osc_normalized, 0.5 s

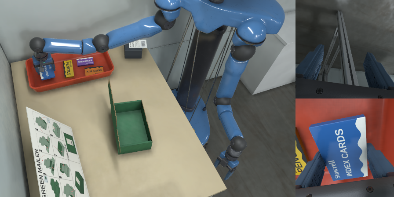R 512 -726 840, -10 -13 -99, 78 -63 0, 75. L 471 397 627, 34 0 -94, 47 87 17, 75. Base. Camera 1195 187 1996, -56 -22 -80, -47 88 8

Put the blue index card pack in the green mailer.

[-0.002, 0.001, 0.295, 0.000, 0.000, 0.000, -0.39, 0.004, -0.002, 0.293, 0.000, 0.000, 0.000, -0.59, 0.000, 0.000, 0.000]
